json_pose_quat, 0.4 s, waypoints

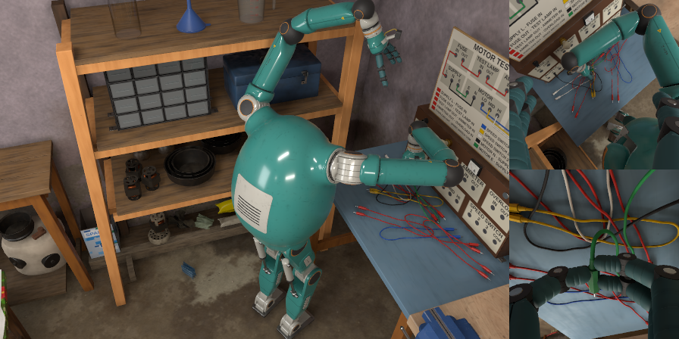R 409 -304 104, -14 -17 -98, 71 -71 2, 4, tips 0 -12 129, 12 8 130, -12 11 131. L 283 -174 613, 26 -45 -85, -93 -34 -11, 126, tips 0 75 145, 12 -74 147, -12 -74 147. Base. Camera -993 -825 1350, 52 54 -66, 72 -70 0
{"right": {"position": [0.409, -0.304, 0.104], "rotation": [0.052, 0.919, 0.379, -0.096], "gripper": 0.004, "thumb": [0.000, -0.012, 0.129], "index": [0.012, 0.008, 0.130], "middle": [-0.012, 0.011, 0.131]}, "left": {"position": [0.283, -0.174, 0.613], "rotation": [0.111, 0.779, -0.565, 0.250], "gripper": 0.126, "thumb": [0.000, 0.075, 0.145], "index": [0.012, -0.074, 0.147], "middle": [-0.012, -0.074, 0.147]}, "base": [0.000, 0.000, 0.000]}

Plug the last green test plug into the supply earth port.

{"right": {"position": [0.452, -0.258, 0.103], "rotation": [0.080, 0.723, 0.682, -0.075], "gripper": 0.000, "thumb": [0.000, 0.004, 0.119], "index": [0.012, -0.005, 0.122], "middle": [-0.012, -0.004, 0.123]}, "left": {"position": [0.283, -0.174, 0.612], "rotation": [0.111, 0.779, -0.564, 0.250]}}
